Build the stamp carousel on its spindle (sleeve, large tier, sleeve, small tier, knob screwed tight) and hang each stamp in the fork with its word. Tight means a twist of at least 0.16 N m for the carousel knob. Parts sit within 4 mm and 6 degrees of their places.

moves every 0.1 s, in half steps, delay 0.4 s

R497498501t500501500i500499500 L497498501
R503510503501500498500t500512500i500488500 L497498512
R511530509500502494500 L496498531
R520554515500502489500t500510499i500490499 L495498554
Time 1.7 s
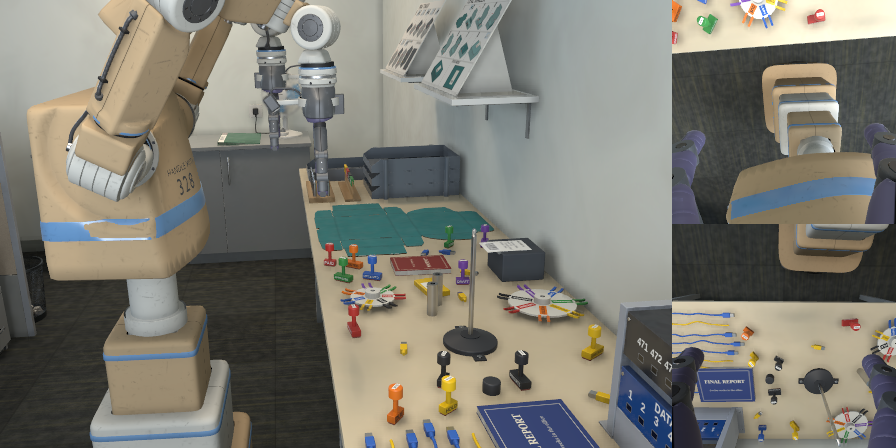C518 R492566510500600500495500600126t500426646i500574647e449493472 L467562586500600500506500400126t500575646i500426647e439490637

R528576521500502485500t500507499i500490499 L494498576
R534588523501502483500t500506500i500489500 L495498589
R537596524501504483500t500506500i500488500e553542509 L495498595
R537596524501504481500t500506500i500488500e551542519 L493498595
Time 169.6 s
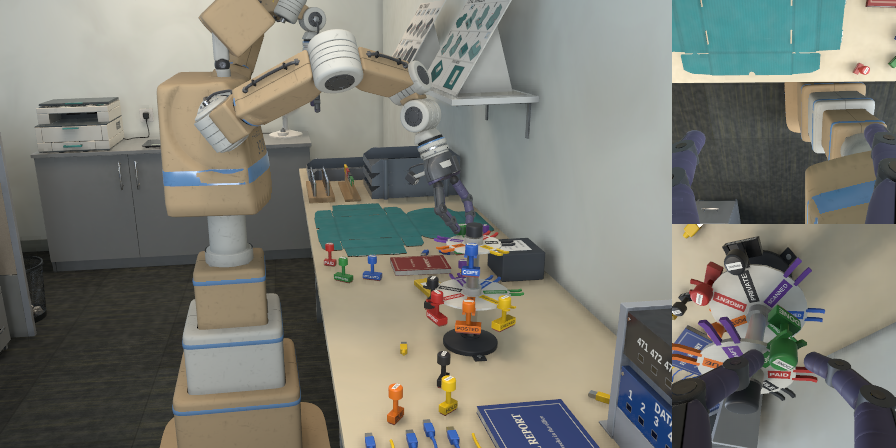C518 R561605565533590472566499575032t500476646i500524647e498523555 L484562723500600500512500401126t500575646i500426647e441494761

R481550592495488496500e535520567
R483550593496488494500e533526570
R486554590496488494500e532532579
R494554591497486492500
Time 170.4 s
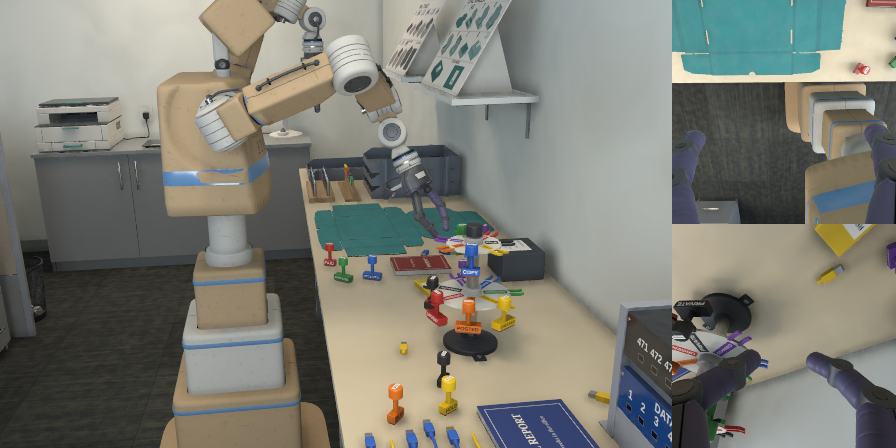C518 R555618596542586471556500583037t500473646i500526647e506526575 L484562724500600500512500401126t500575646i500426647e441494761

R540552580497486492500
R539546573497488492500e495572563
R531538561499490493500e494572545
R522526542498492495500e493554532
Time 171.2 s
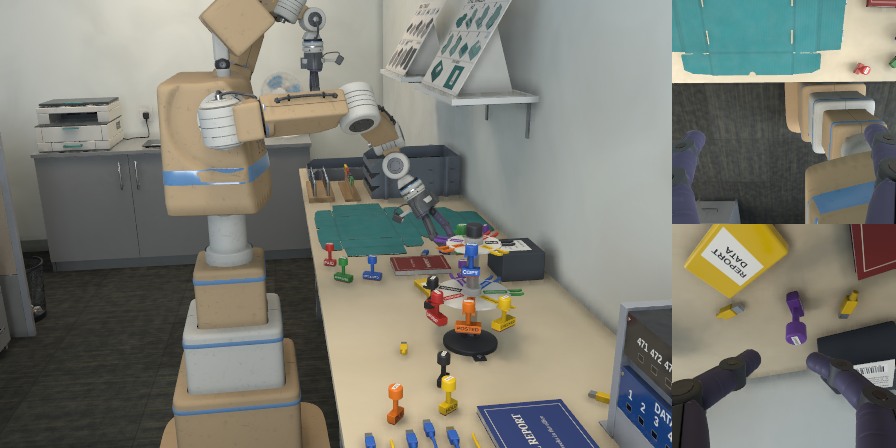C518 R567639628554581475541501591037t500473646i500526647e509551607 L483562724500600500512500401126t500575646i500426647e441494761

hold
hold
hold
R500498496
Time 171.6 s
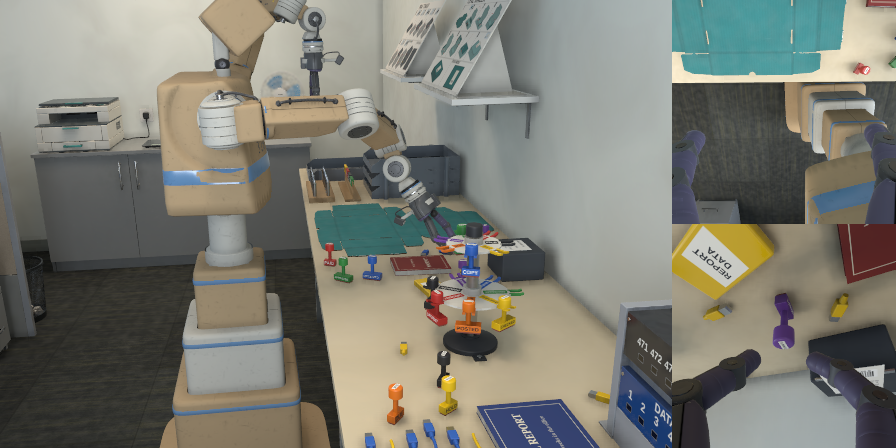C518 R568640631555580476539500592037t500473646i500526647e509554609 L483562724500600500512500401126t500575646i500426647e441493761

hold
R498498495
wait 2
R503504497
R511514494
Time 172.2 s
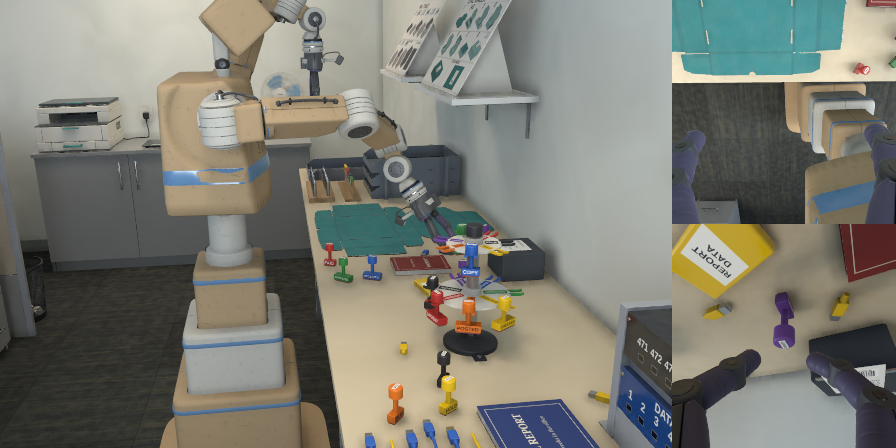C518 R569641631555580476539500592037t500473646i500526647e509554608 L483562724500600500512500401126t500575646i500426647e441494761

R517526490501502498500e498538499
R521532487t500504500i500495500e497548501
R519532486e496544500
R515522489t500504500i500495500
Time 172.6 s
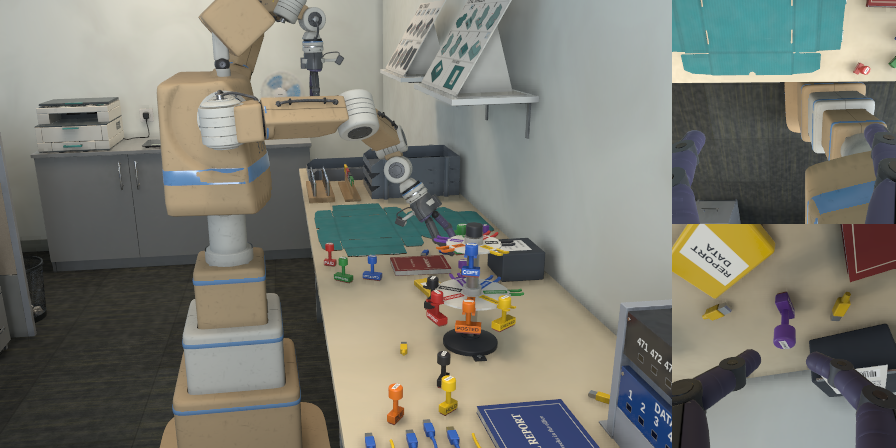C518 R570641630555580476540500592037t500473646i500526647e509555608 L483562724500600500512500401126t500575646i500426647e441494761

R508512492t500504500i500495500
Rt500504500i500495500
Rt500504500i500495500
Rt500504500i500495500
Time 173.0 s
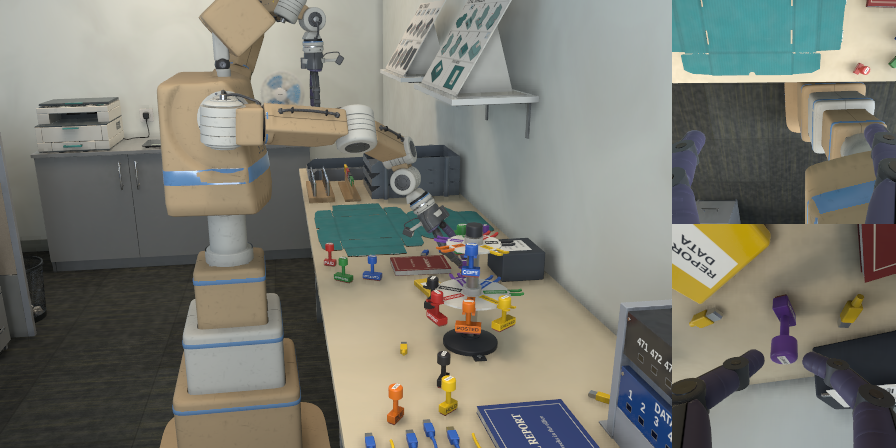C518 R574648628555580476540500591030t500476646i500522647e508563609 L484562724500600500512500401126t500575646i500426647e441494761

Rt500500501i500499499
Rt500503499i500494498
R496494498t500506497i500489495
R492482499t500509496i500487495
R487468499500498500500
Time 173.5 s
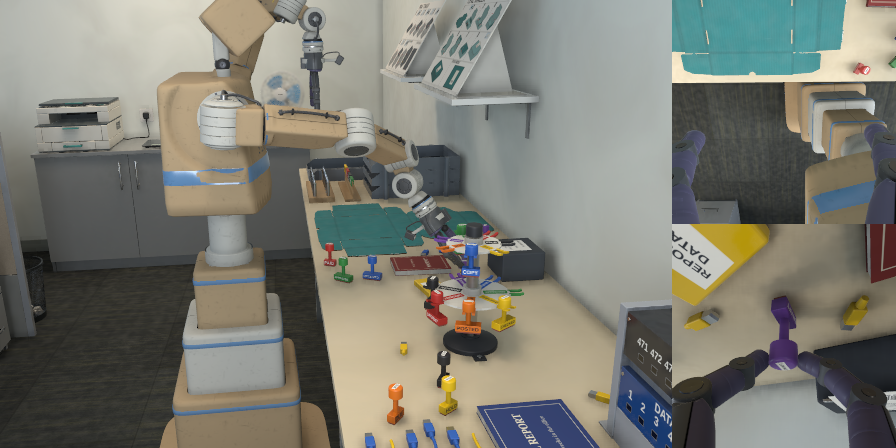C518 R575649628556580476540500592021t500481646i500518647e508565609 L483562724500600500512500401126t500575646i500426647e441494761

R479450487500492500500
R473440471500486500500
R468434447500476500500
R463436428502466501500
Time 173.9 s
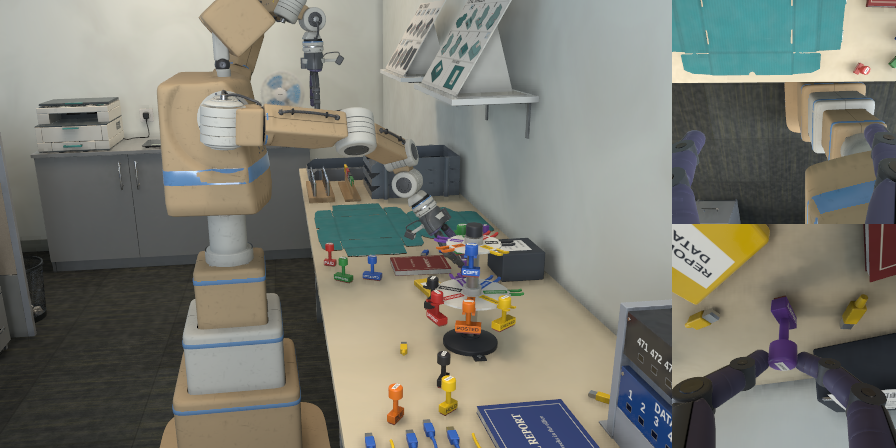C518 R575648628556580476540500592018t500481645i500516646e508564608 L484562724500600500512500401126t500575646i500426647e441494761

R459436416500462500500
R459440416499462502500
R460438414499460502500
R459440416499460502500e436462352
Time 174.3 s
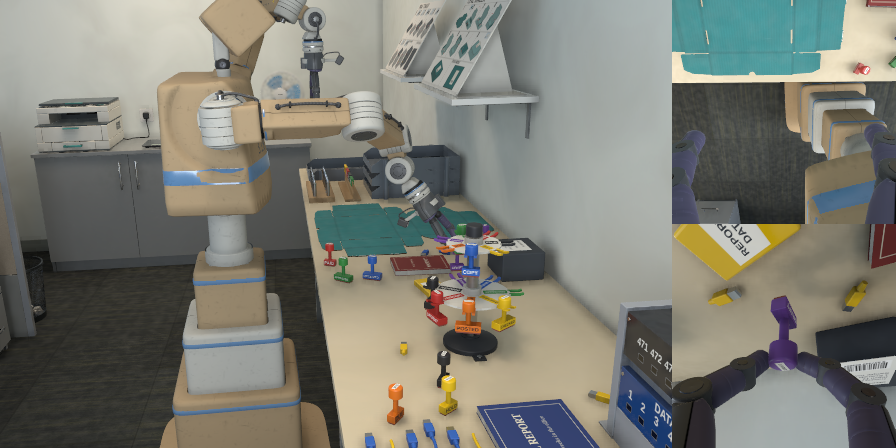C518 R571639625557579480533500594018t500481645i500516646e512552594 L484562724500600500512500401126t500575646i500426647e441494761

R458438413500460500500e417472352
R458438415500460500500e401484363
R459440416499460502500
R461438417499460502500
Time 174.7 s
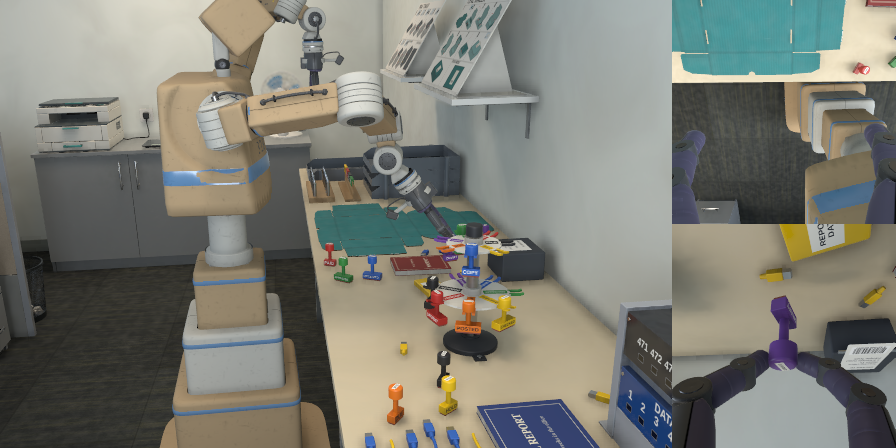C518 R563625606561580498503500600018t500481645i500516646e508541563 L483562724500600500512500401126t500575646i500426647e441494761

R463440417500460500500
R459444416500460500500
R459456416500460500500
R461472417499462502500
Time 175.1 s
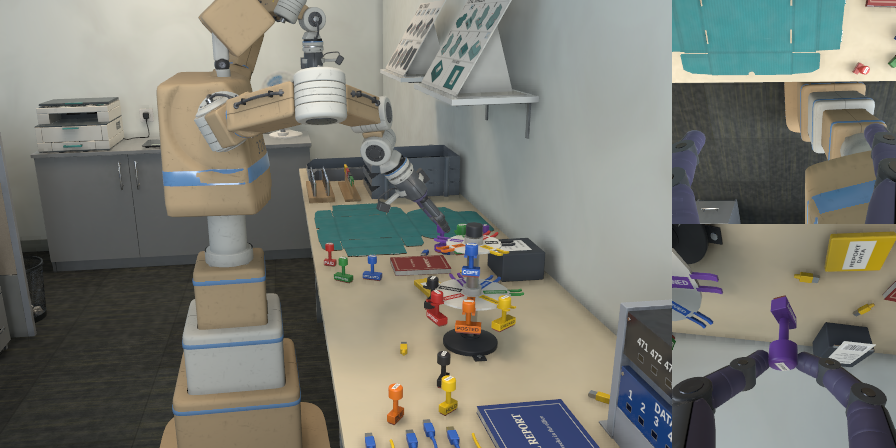C518 R554612589559580515475500597018t500481645i500516646e488537533 L483562723500600500512500401126t500575646i500426647e441494761

R467486428499470502500
R473496445499478502500
R484500472499488502500
hold
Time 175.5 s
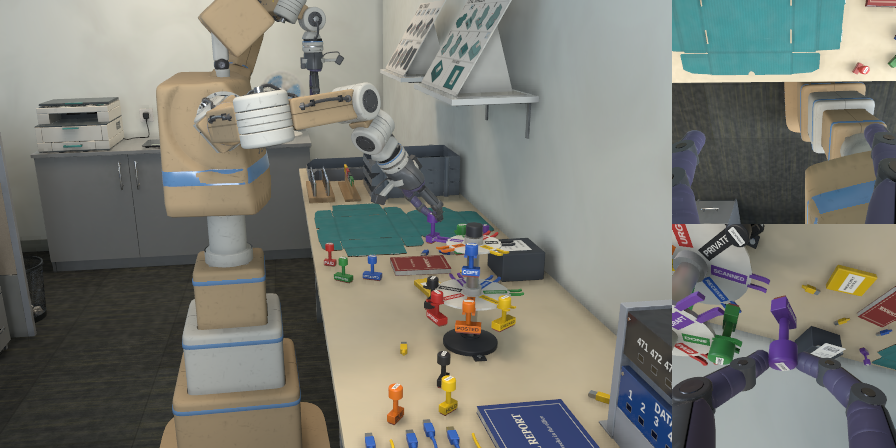C518 R548603574553579530451500587018t500481645i500516646e466544518 L483562723500600500512500401126t500575646i500426647e441494761

hold
hold
hold
hold
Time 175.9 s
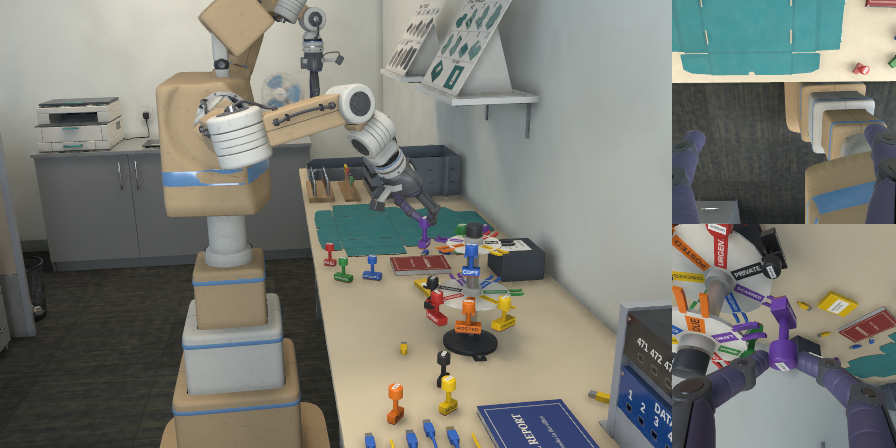C518 R542601560545579541434499575018t500481645i500516646e459550514 L484562723500600500512500401126t500575646i500426647e441494761

R498496504
R498496506
hold
hold
hold
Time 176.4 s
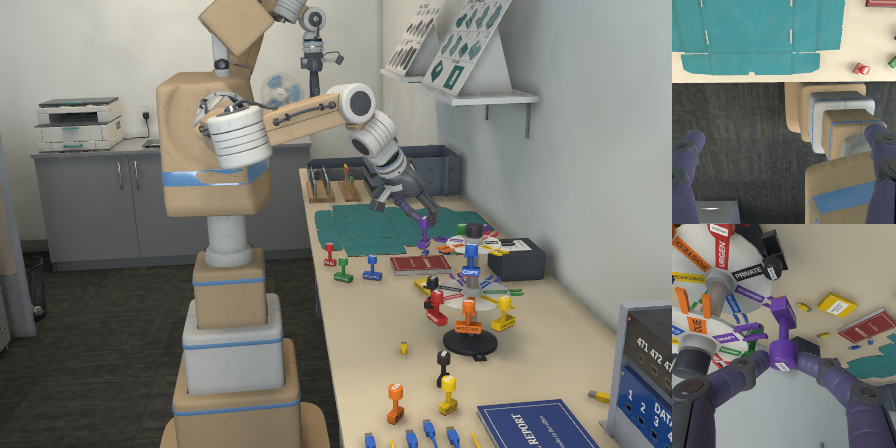C518 R542601560545580540434499575018t500481645i500516646e459550515 L484562723500600500512500401126t500575646i500426647e441494761

R504504500499502497500
R512510496500504496500
R522510490499504497500
R528508484
R530508485
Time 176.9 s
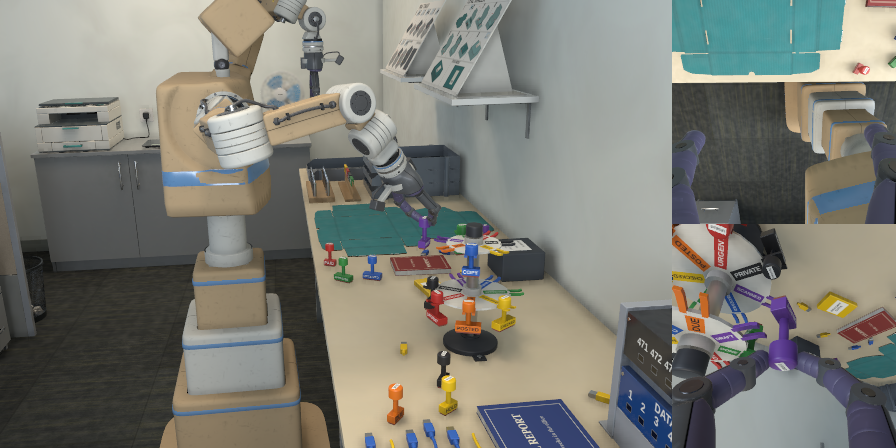C518 R542601561545580540434499575018t500481645i500516646e459549515 L484562723500600500512500401126t500575646i500426647e441494761

R528508486501502498500
R517510490
R507510494t500506498i500491497
Rt500502499i500497499
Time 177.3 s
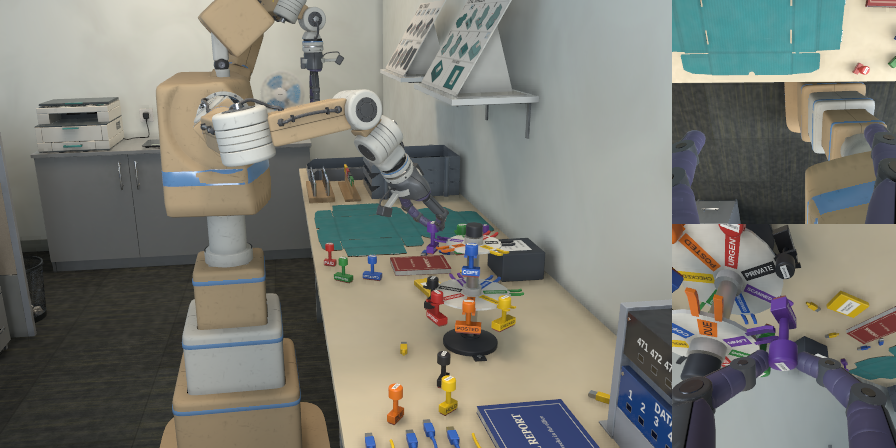C518 R546603558547579539436500577018t500481645i500516646e461549515 L484562723500600500512500401126t500575646i500426647e441494761

R499496502t500499500i500501500
Rt500497500i500503500
Rt500496500i500504500
hold
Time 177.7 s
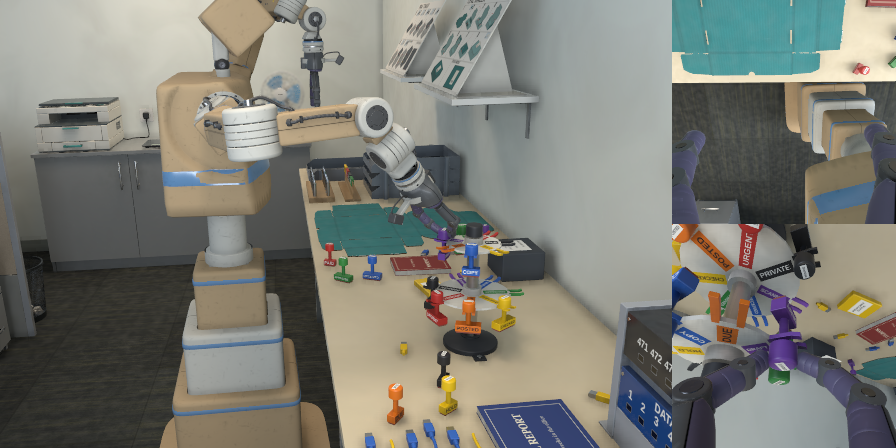C518 R551606556548579539436500577018t500481645i500516646e464548516 L484562723500600500512500401126t500575646i500426647e441494761

Ri500504500
R496496500i500503500
R492486494i500503500
R486476486497502501500t500497500i500504500
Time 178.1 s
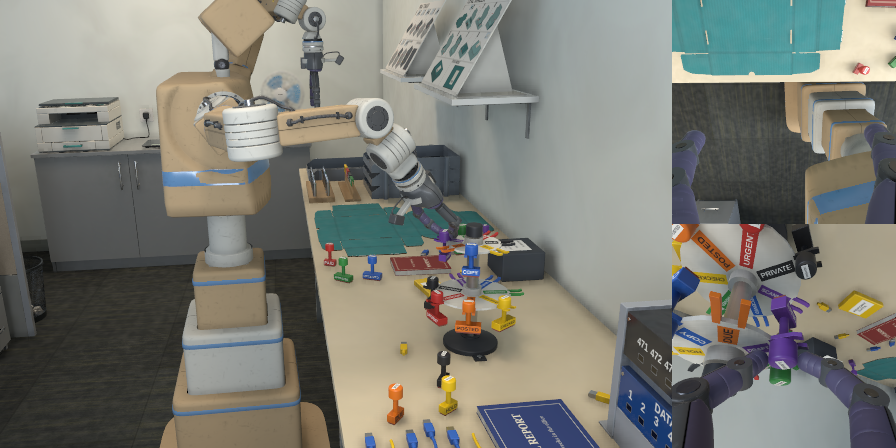C518 R551606556548579539436500577024t500478645i500519646e464548516 L484562723500600500512500401126t500575646i500426647e441494761

R486468466497508503500
R487464447496516505500
R496466427495524507500
R506472414494532508500
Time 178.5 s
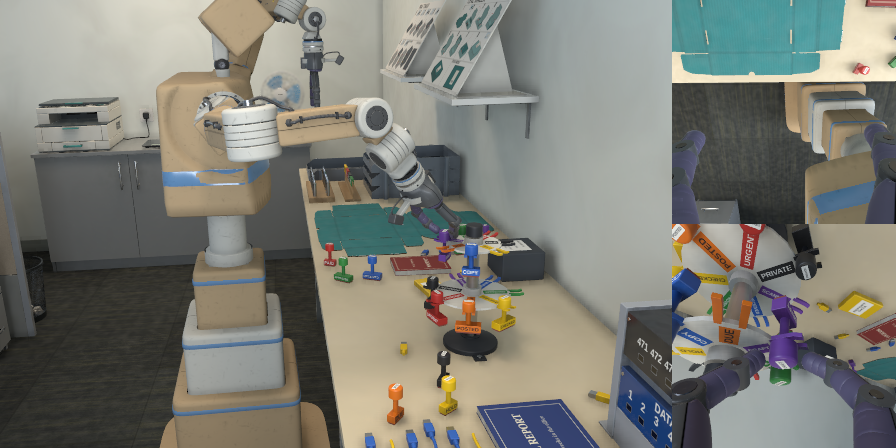C518 R551605555548579539436501577030t500477645i500523646e463548516 L484562723500600500512500401126t500575646i500426647e441494761

R511474407495534511500
R510474404495536513500
R509476406495536513500e532462518
R508480408493536512500e533460520
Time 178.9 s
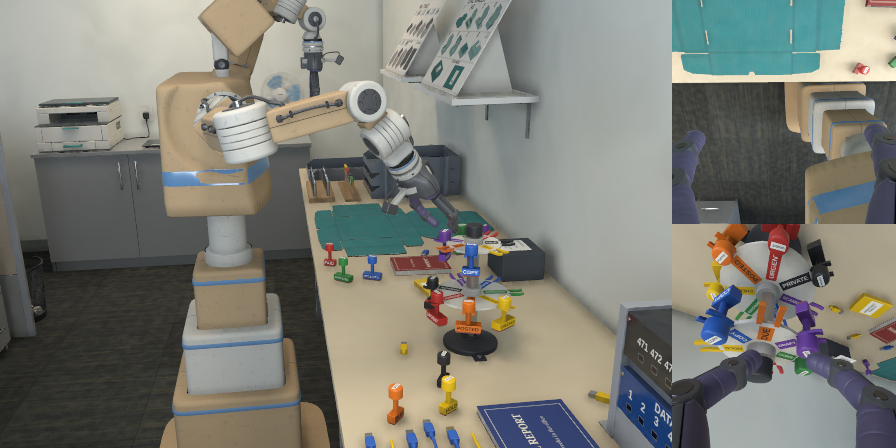C518 R549599544549581532445501583036t500474645i500526646e461548515 L483562723500600500512500401126t500575646i500426647e441494761

R497492414495536513500
R483512428495536511500
R466538440497538512500
R453556452497536512500
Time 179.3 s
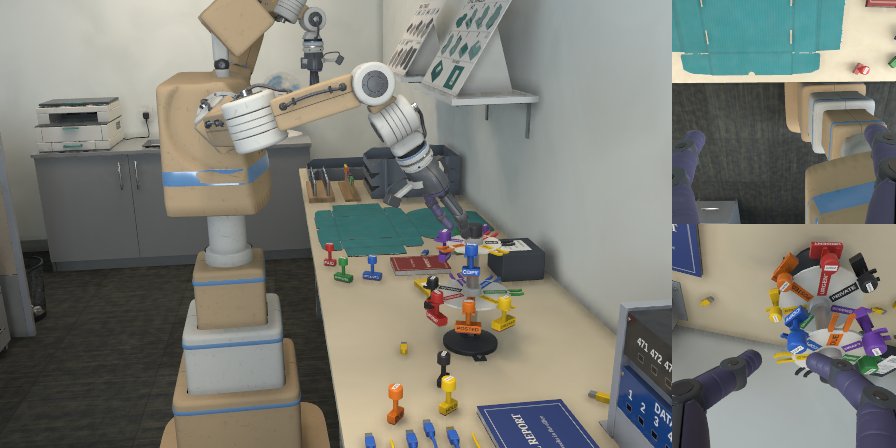C518 R552595524548586517467499594036t500474645i500526646e466543518 L484562723500600500512500401126t500575646i500426647e441494761

R443568459499536513500
R440570462499536513500
R440570462501536513500
R442570463502536512500
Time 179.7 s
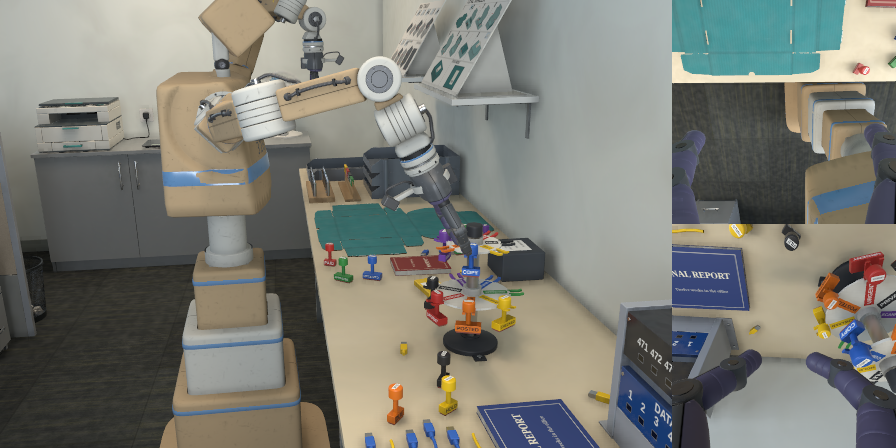C518 R549598508543590504492500600036t500474645i500526646e468540519 L484562723500600500512500401126t500575646i500426647e441494761

R442570463504536512500
R440572462504534512500
R442568463504534510500
R445564466505532509500
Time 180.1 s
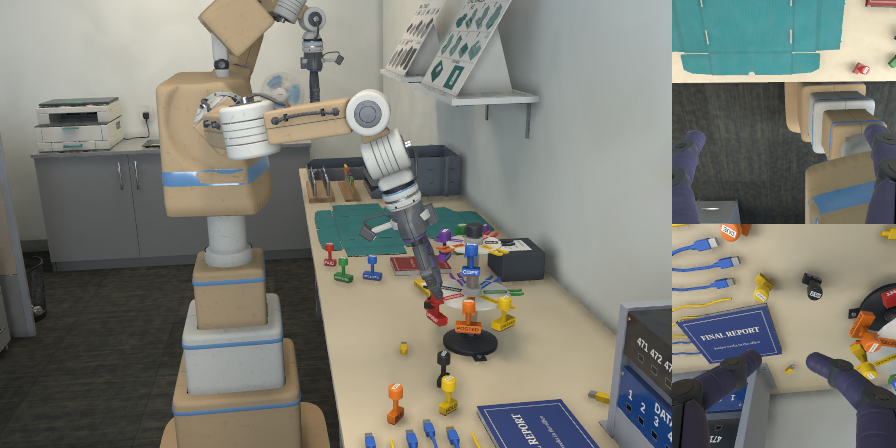C518 R538613499534594493518500598036t500474645i500526646e463547516 L483562723500600500512500401126t500575646i500426647e441494761

R453552472503526508500
R467536480502520505500
R482516490
R492504499502504501500
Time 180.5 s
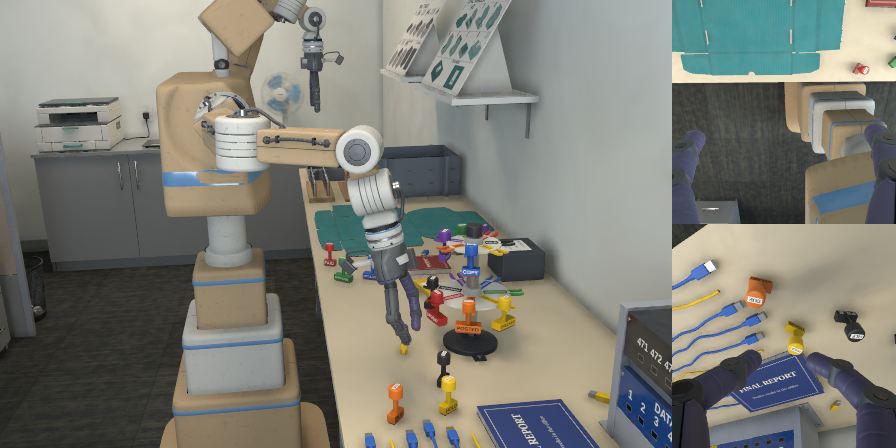C518 R526629490523597489542500591036t500474645i500526646e460552515 L484562723500600500512500401126t500575646i500426647e441494761

hold
hold
hold
hold
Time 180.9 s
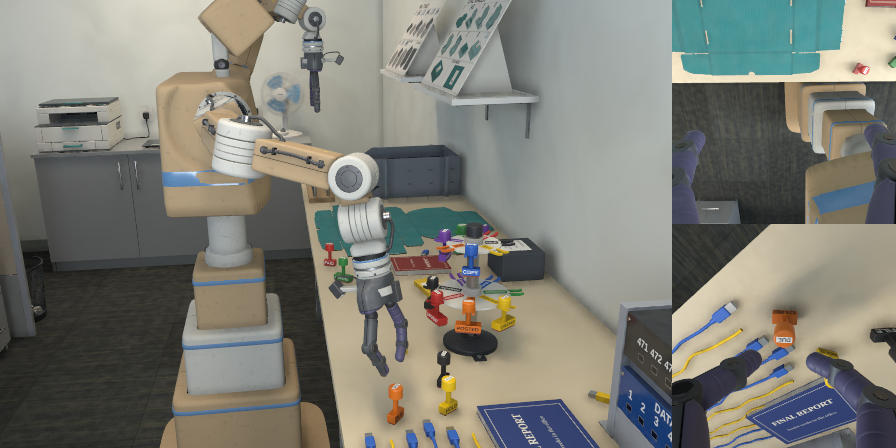C518 R519638485518598488555500583036t500474645i500526646e459554514 L484562723500600500512500401126t500575646i500426647e441494761

hold
R498494504
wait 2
R497496501
hold
R497502501
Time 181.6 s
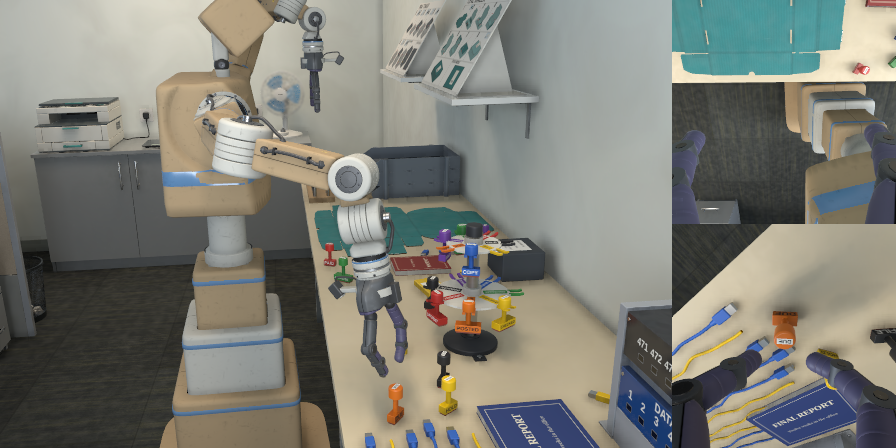C518 R519638485517598488555500583036t500474645i500526646e460554515 L484562723500600500512500401126t500575646i500426647e441494761

R498514499
R501526498
R503536497
R505538498t500504500i500496500
R504534500
R503522499t500504501i500496501e517514505
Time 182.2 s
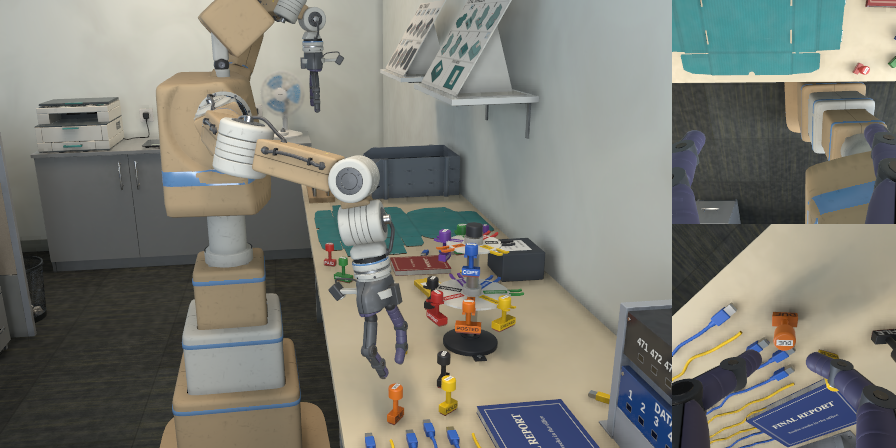C518 R519640485517598488555500583036t500474645i500526646e460554515 L483562723500600500512500401126t500575646i500426647e441494761

Rt500504501i500496501
Rt500504500i500495500
Rt500505500i500494500
Rt500505500i500494500
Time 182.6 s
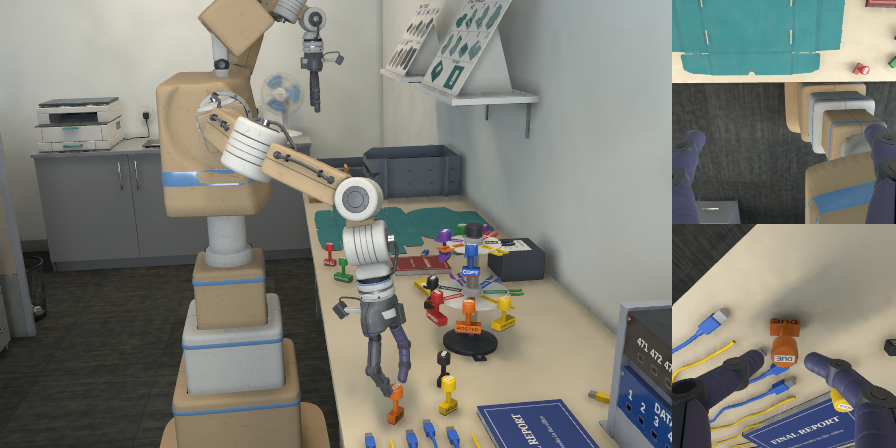C518 R520648484517598488555500583030t500477645i500524646e465555516 L484562723500600500512500401126t500575646i500426647e441494761

Rt500501500i500498499
Rt500503498i500493497
R497488503t500507497i500489495
R493474506t500509496i500487495
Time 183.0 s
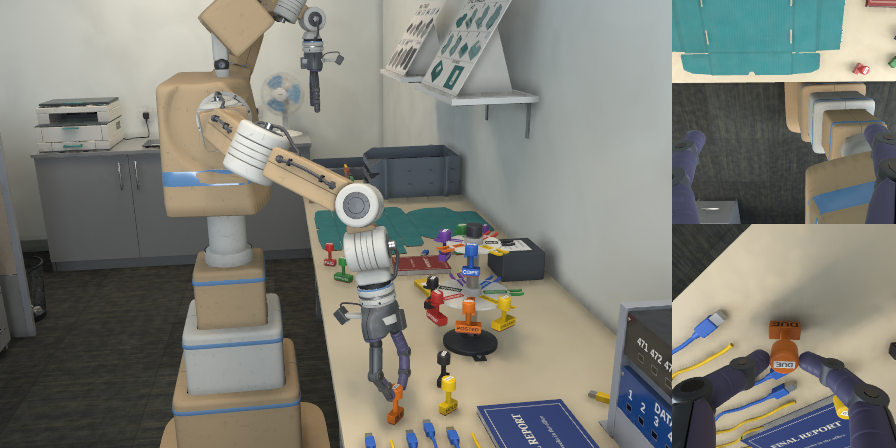C518 R520649484517598489555500583022t500481646i500519647e465557516 L483562723500600500512500401126t500575646i500426647e441494761

R497456512500498500500
R504442521500490500500t500509497
R521434537500482500500
R539436551499472502500
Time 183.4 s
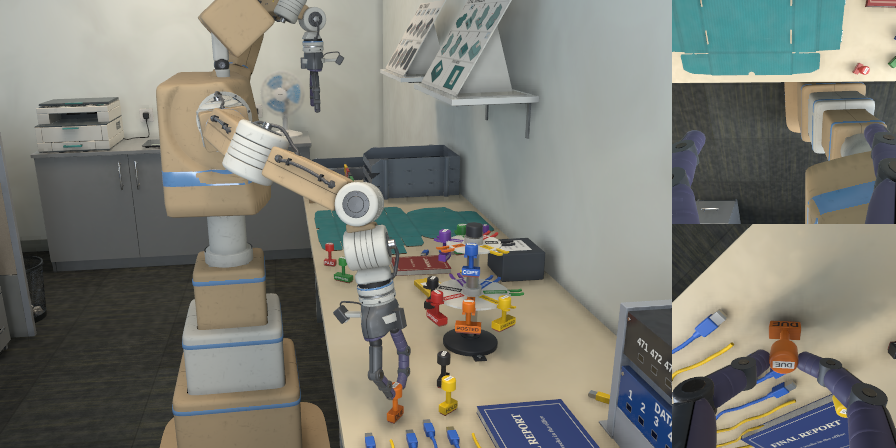C518 R520648484517598488555500583019t500482646i500517646e465556516 L484562723500600500512500401126t500575646i500426647e441494761

R552440561499464502500
R558440563500460500500
R557440565500460500500
R554440568500460500500
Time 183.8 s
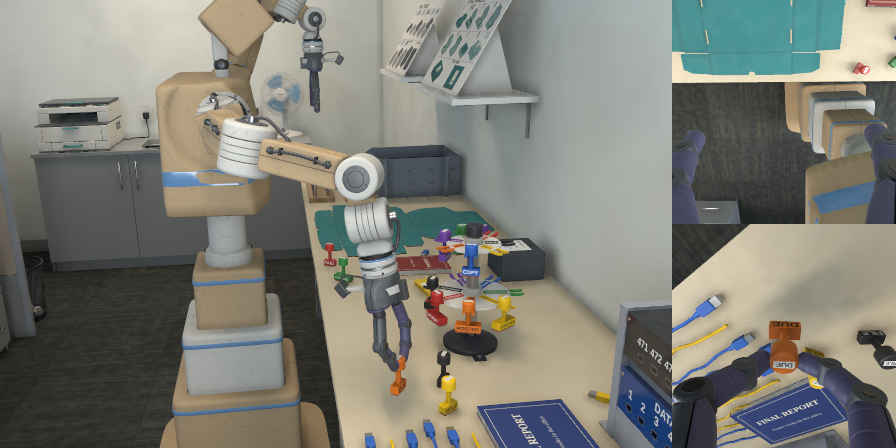C518 R523637489519598490548500588018t500482646i500517646e462554515 L483562723500600500512500401126t500575646i500426647e441494761

R543440574500460500500
R527442576502460501500e524464516
R515440582502460501500e518462514
R508440586500460500500e508460512
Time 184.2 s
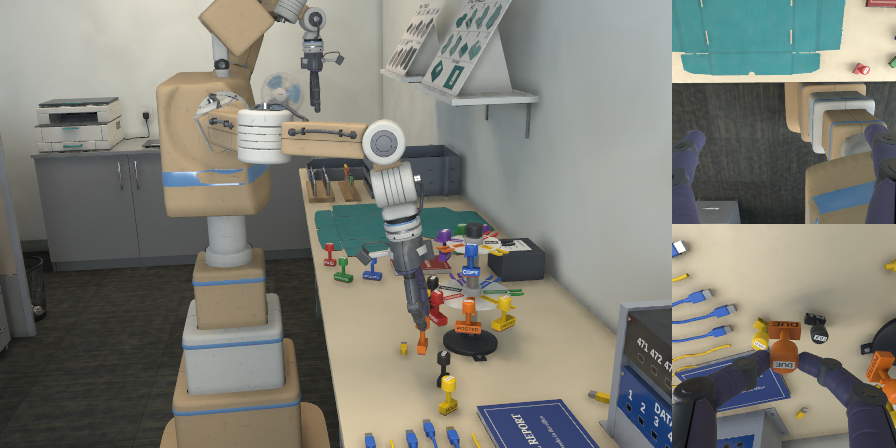C518 R534627500520598494525501597018t500482646i500517646e469550518 L484562723500600500512500401126t500575646i500426647e441494761

R500442589500460500500e508462512
R500442589500462500500e511460515
R500448578502466501500e514460519
R500460561501472503500e514466519
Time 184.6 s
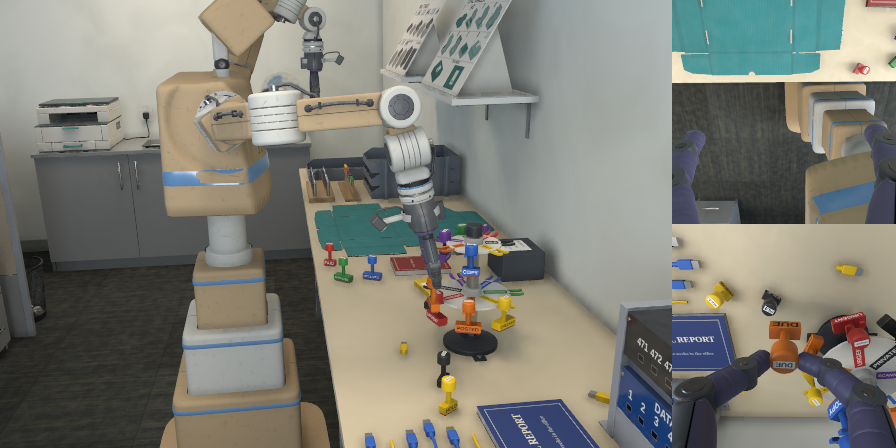C518 R541613519521598501493500600018t500483646i500517646e474543521 L484562723500600500512500401126t500575646i500426647e441494761

R499474539502482501500
R499486519
hold
R497496501500500500500
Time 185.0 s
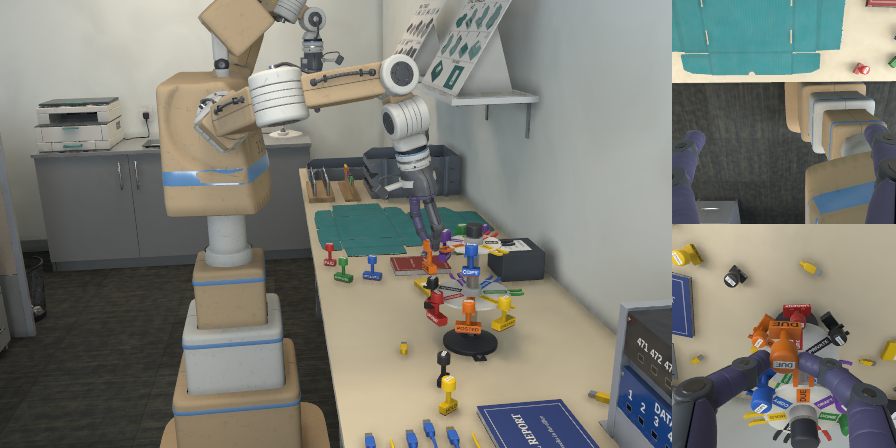C518 R541604534520598506469501595018t500483646i500517646e475535524 L484562723500600500512500401126t500575646i500426647e441494761

hold
R500498504
R504504506
R511506509499500497500
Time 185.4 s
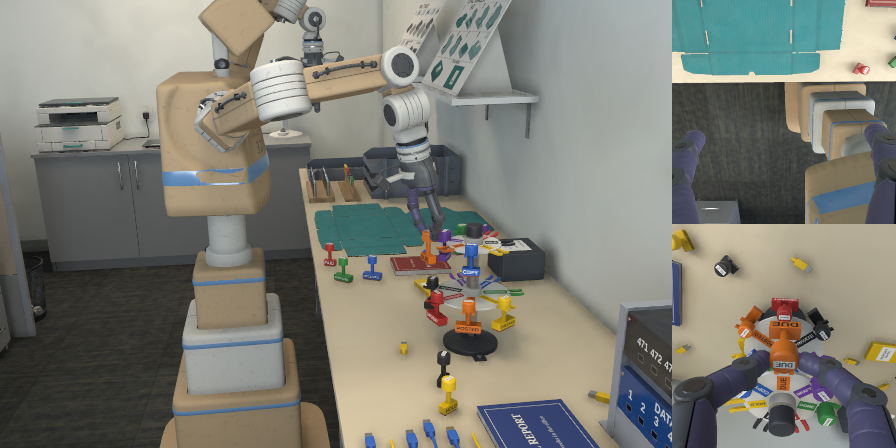C518 R541601539519598508462500592018t500483646i500517646e476533525 L484562723500600500512500401126t500575646i500426647e441494761

R518508510
R523506512
R527504513
R526504515
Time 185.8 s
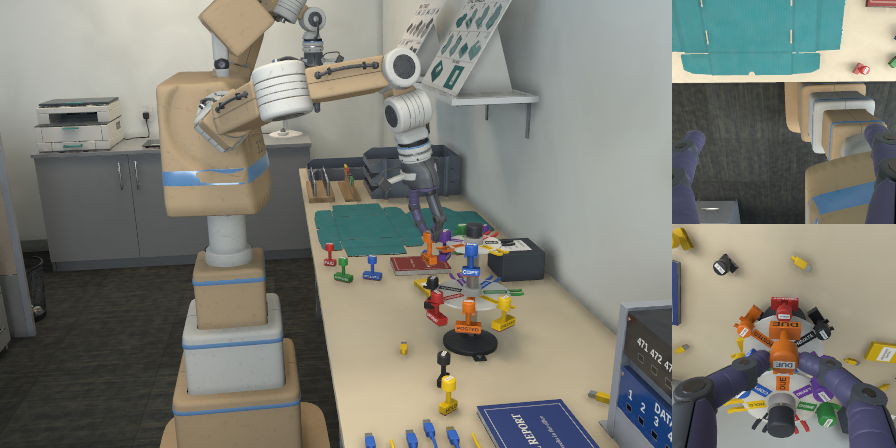C518 R542602540519598508462500592018t500483646i500517646e476533525 L484562723500600500512500401126t500575646i500426647e441494761

R521508513
R514508508
R507506505
R501504503t500504498i500494498
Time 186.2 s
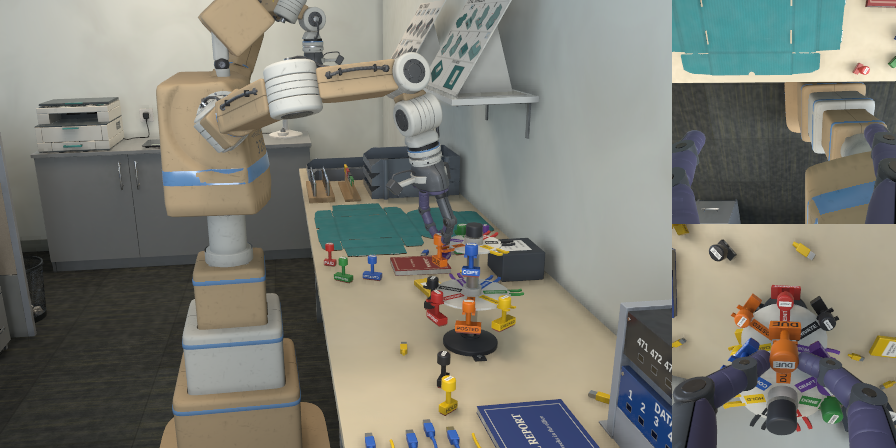C518 R548604542520598507462501592018t500483646i500517646e480532528 L484562723500600500512500401126t500575646i500426647e441494761

Rt500501500i500499500
R497496501t500498500i500502500
Rt500496500i500504500
Rt500494500i500505500
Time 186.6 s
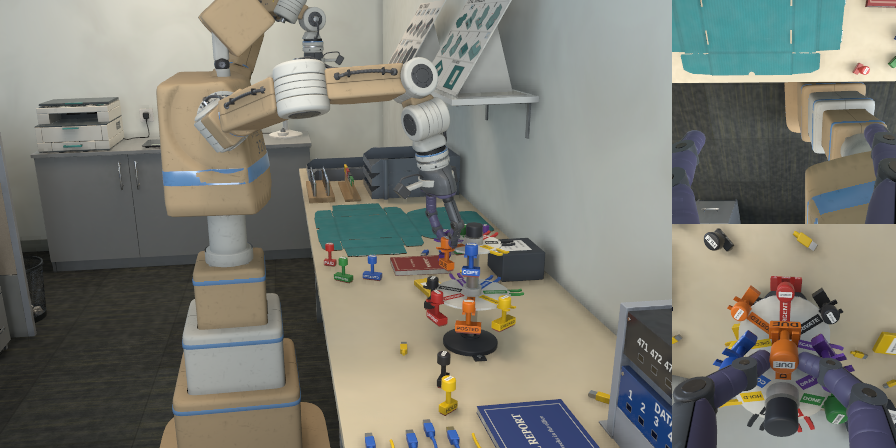C518 R551606543520598507462501592018t500483646i500517646e484533531 L484562723500600500512500401126t500575646i500426647e441494761

Ri500505500
Ri500503500
R495490502
R491480501
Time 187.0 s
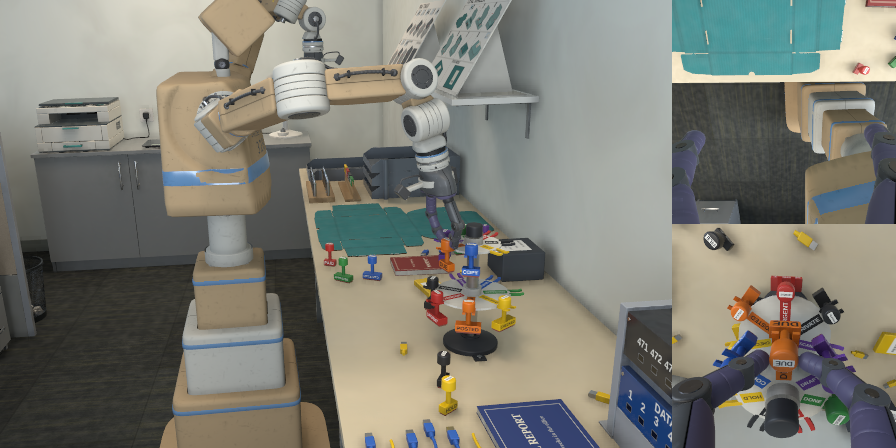C518 R551606543520598507462501592024t500479646i500520646e484533531 L484562723500600500512500401126t500575646i500426647e441494761

R481478499501500498500
R464486498502502496500
R450508494502506496500t500498500i500503500
R442540493502508494500
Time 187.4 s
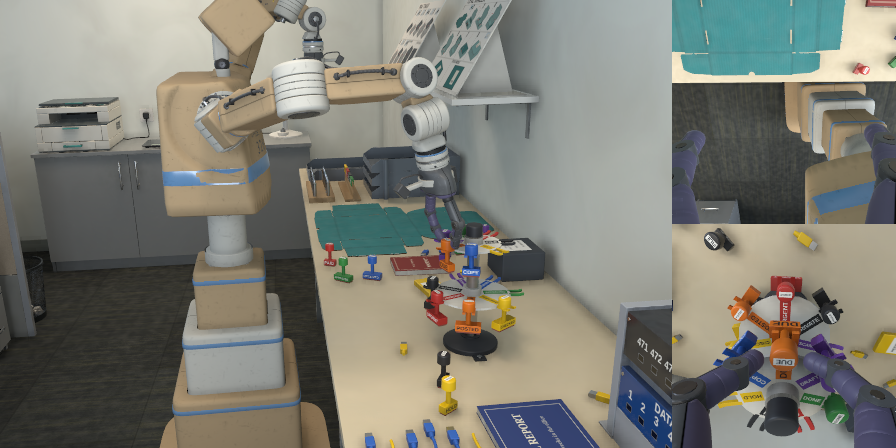C518 R550606543520598507462501592032t500475646i500524647e483533530 L484562723500600500512500401126t500575646i500426647e441494761

R448566495502510494500t500498500i500502500
R456584497503512493500
R466588499503510493500
R470594500503510493500
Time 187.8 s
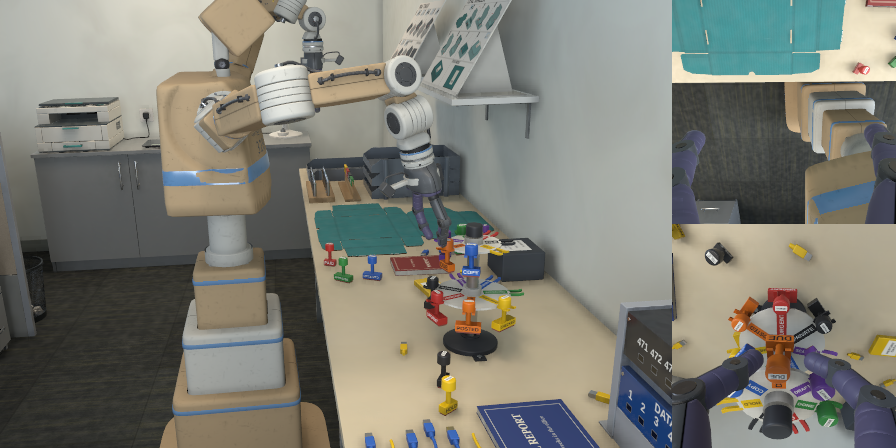C518 R543605542523597508464501593034t500474646i500525647e477534525 L483562723500600500512500401126t500575646i500426647e441494761

R470596498501510492500
R473592497501510492500
R475580498501510492500
R479560498502508494500
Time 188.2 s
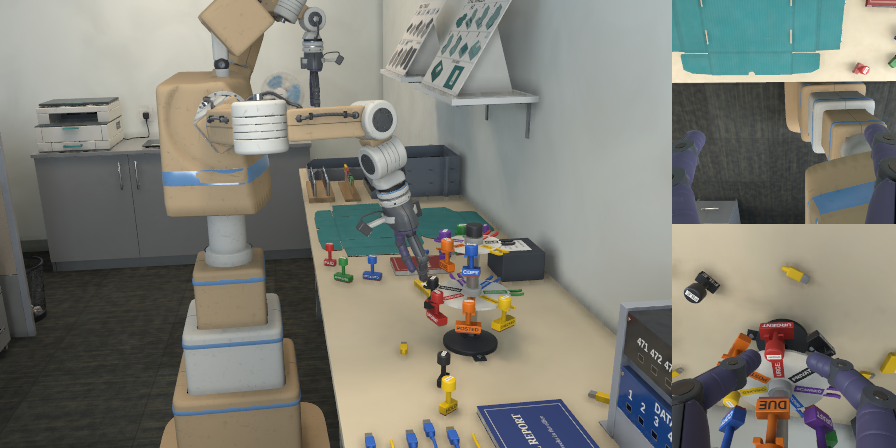C518 R535623541528596508471501596037t500473646i500526647e467546518 L484562723500600500512500401126t500575646i500426647e441494761

R487536501502504496500
R493516501
hold
hold
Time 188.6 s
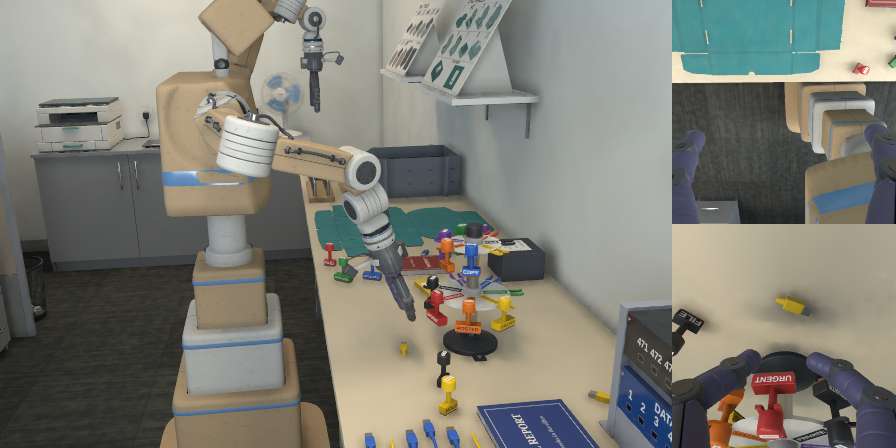C518 R531640540533594506478501598037t500473646i500526647e462553515 L484562723500600500512500401126t500575646i500426647e441494761

hold
B498503504
B490510515
B479520530
B469529545
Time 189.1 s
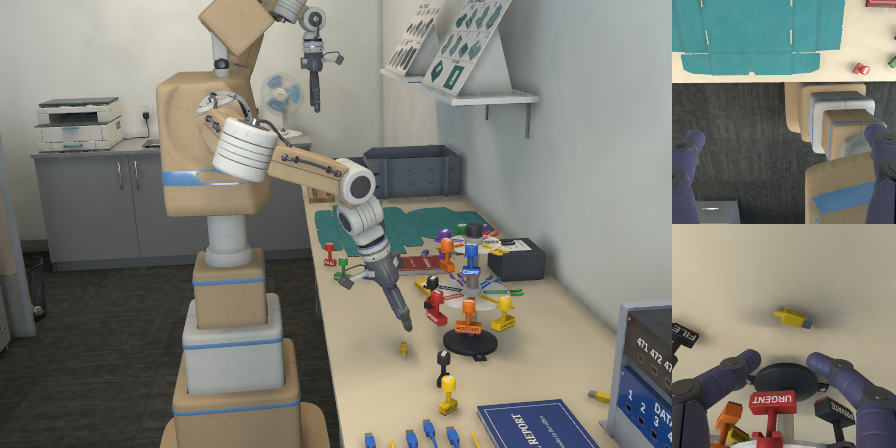C518 R529646540534594506480501598037t500473646i500526647e461555515 L484562723500600500512500401126t500575646i500426647e441494761

B463535555
R495494502 B460537559
B459538559
B464534553
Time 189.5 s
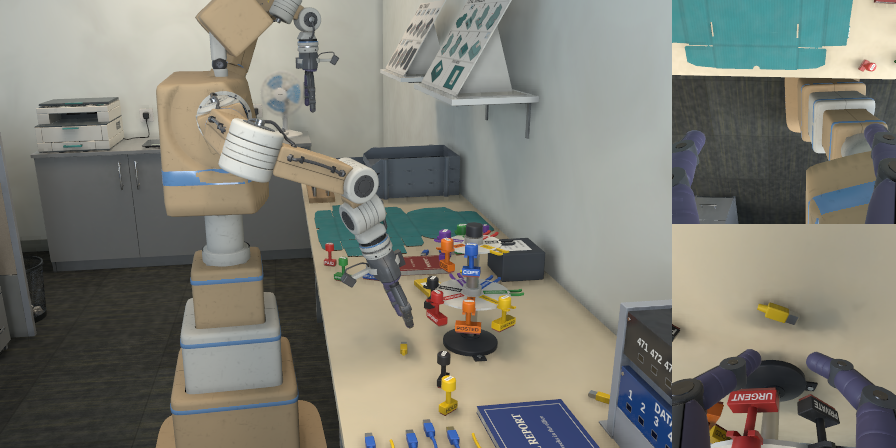C518 R530646545534594508477500597037t500473646i500526647e462555520 L480562726499600500515501401126t500575646i500426647e431494765

B472527542
B481518528
B493508513
B505505513
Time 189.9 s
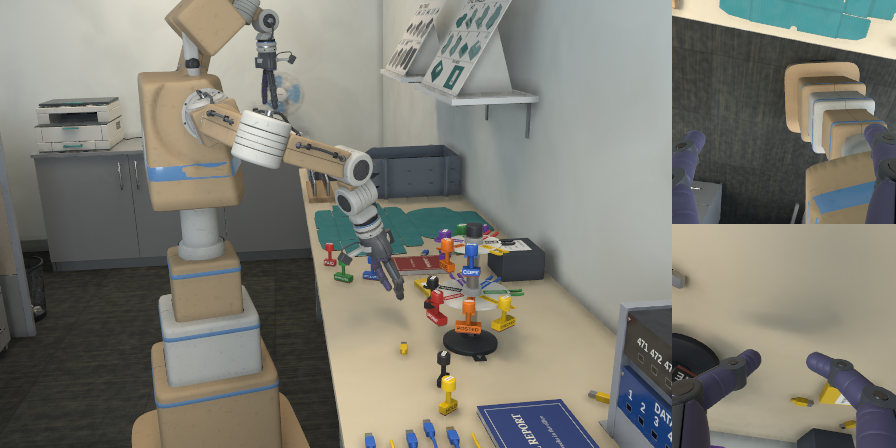C518 R527645579532594513460501592037t500473646i500526647e465555540 L444562749500600500532500405126t500575646i500426647e395494777

B515508527
B523514545
B530519558
B534522565
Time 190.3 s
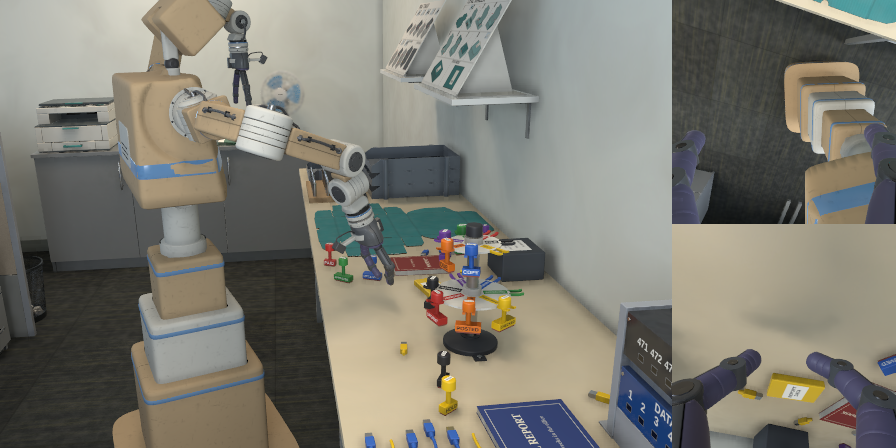C518 R523645596531594516452501588037t500473646i500526647e466555552 L426562758500600500541500409126t500575646i500426647e375494781

B534522564
B531520559
B523515546
B514509528
